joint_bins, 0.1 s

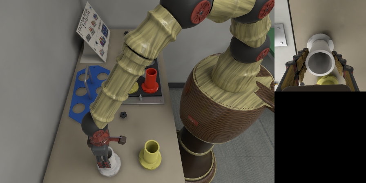R joints 9 34 35 77 0 33 26, 641 -95 122, 0 0 -100, -58 -82 0, 64. Torso joints 414. Base. Camera 700 205 895, -38 -51 -77, -81 59 1

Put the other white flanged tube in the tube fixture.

128 124 127 130 128 131 128 105 128 128 128 128
